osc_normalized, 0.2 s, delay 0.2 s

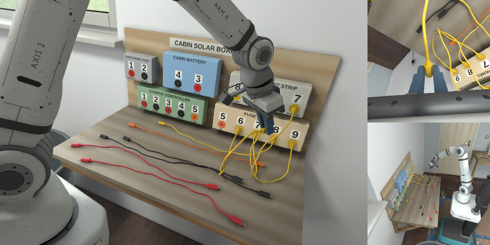R 534 -325 237, 33 -25 -91, 60 80 0, 15. Camera -70 -435 547, 75 47 -48, 55 -83 6

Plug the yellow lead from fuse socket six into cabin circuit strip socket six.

[0.277, 0.131, 0.020, -0.001, 0.014, 0.215, 1.00]
